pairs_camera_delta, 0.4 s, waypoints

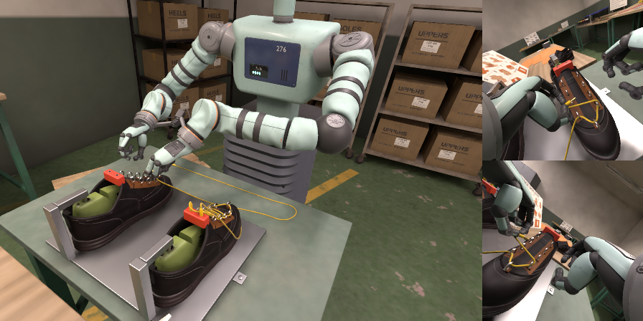R -293 3 716, -7 100 -5, -38 -7 -92, 5, tips 14 26 90, 15 52 91, 5 36 61. L -213 39 674, -46 71 53, 47 -31 82, 0, tips 14 -32 90, 16 -44 92, 6 -38 53. Base. Camera 491, 6 -86 -50

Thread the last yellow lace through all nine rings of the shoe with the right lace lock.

R: position x=+26 y=+6 z=-25 rotation rx=+1.7 ry=-0.8 rz=+2.6 grip=+1 thumb thumb_x=+0 thumb_y=+0 thumb_z=+1 index index_x=+0 index_y=+1 index_z=+0 middle middle_x=+0 middle_y=+0 middle_z=+2 | L: position x=+55 y=+50 z=-22 rotation rx=+1.6 ry=-2.8 rz=+2.3 thumb thumb_x=+2 thumb_y=-11 thumb_z=-6 index index_x=+2 index_y=+11 index_z=-7 middle middle_x=+0 middle_y=+0 middle_z=+0 | base forward=+0 left=+0 turn_left=+0.0
